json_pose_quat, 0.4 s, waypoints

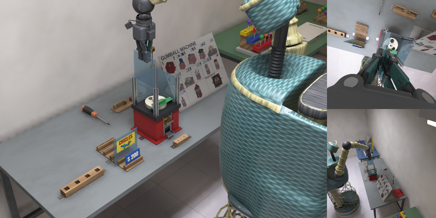R 631 -18 413, 3 -2 -100, -6 -100 2, 2. Base. Camera -442 1127 1191, 54 -64 -55, -76 -65 0
{"arm": {"position": [0.631, -0.018, 0.413], "rotation": [0.010, 0.999, -0.032, 0.016], "gripper": 0.002}, "base": [0.000, 0.000, 0.000]}

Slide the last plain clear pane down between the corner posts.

{"arm": {"position": [0.637, -0.018, 0.343], "rotation": [0.009, 0.999, -0.032, 0.001], "gripper": 0.000}}
